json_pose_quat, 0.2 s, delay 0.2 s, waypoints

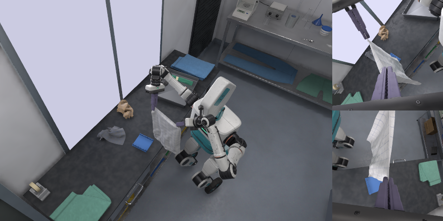R 392 -256 421, 31 38 -87, 94 5 35, 2. L 342 -45 444, 21 -64 -74, -87 22 -43, 3. Base. Camera 949 562 1639, -40 -49 -78, -82 58 6
{"right": {"position": [0.392, -0.256, 0.421], "rotation": [0.010, -0.643, -0.723, -0.251], "gripper": 0.002}, "left": {"position": [0.342, -0.045, 0.444], "rotation": [0.099, 0.519, -0.775, 0.347], "gripper": 0.003}, "base": [0.000, 0.000, 0.000]}

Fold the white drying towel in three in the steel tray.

{"right": {"position": [0.391, -0.256, 0.421], "rotation": [0.011, -0.644, -0.722, -0.253], "gripper": 0.000}, "left": {"position": [0.341, -0.045, 0.444], "rotation": [0.098, 0.520, -0.775, 0.346], "gripper": 0.000}, "base": [-0.008, -0.001, 0.136]}
